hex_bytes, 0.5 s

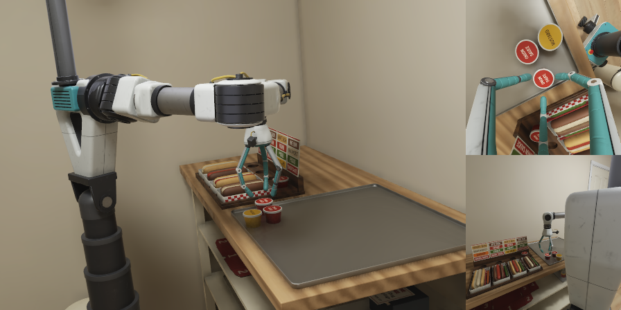R 47 433 1344, 1 100 0, -71 0 70, 60, tips 0 -36 199, 32 18 199, -32 19 199. Base. Camera 504, -2 23 97, 100 10 0

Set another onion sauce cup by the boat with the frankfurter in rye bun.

81D7F18207FB807800A79800800800800800800800800800800800800
